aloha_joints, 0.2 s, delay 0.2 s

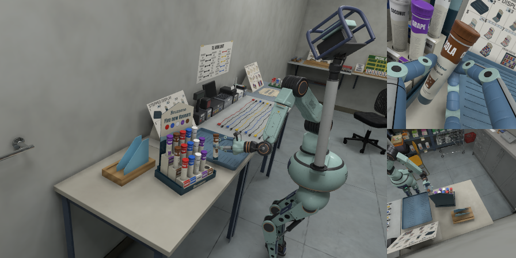R joints -65 40 114 -117 73 -105, 409 439 162, 97 11 -21, 8 -99 -15, 18, tips 0 -30 148, 8 7 147, -6 7 148. Torso joints 278. Base. Camera -80 1707 853, 41 -81 -41, -86 -49 11
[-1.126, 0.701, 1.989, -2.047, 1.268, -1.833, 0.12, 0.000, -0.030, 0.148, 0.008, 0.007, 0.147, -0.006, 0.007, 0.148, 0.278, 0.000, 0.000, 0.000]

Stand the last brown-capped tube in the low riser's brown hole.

[-1.064, 0.819, 1.955, -2.506, 1.375, -1.822, 0.02, 0.000, -0.003, 0.136, 0.004, -0.009, 0.141, -0.001, -0.010, 0.141, 0.278, 0.000, 0.000, 0.000]
